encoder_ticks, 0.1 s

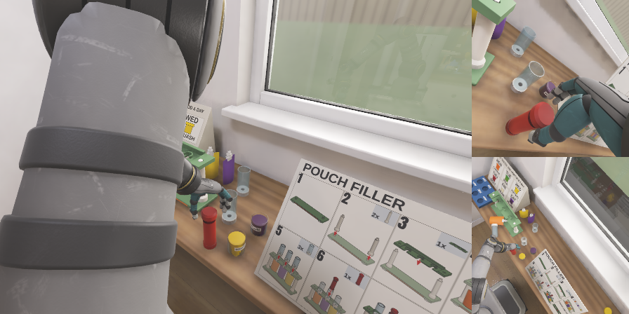R joints -30 34 22 110 -69 51 124, 417 258 123, 0 0 -100, 91 -42 0, 60, tips 12 3 105, 18 75 105, 3 75 105. Torso joints 549. Base. Camera 109 -46 532, 69 51 -51, 61 -79 4
1711,2433,2295,3296,1258,2626,3462,60,12,3,105,18,75,105,3,75,105,549,0,0,2048

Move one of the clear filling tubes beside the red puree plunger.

1722,2387,2334,3275,1314,2655,3421,60,12,2,105,18,75,105,3,76,105,549,0,0,2048
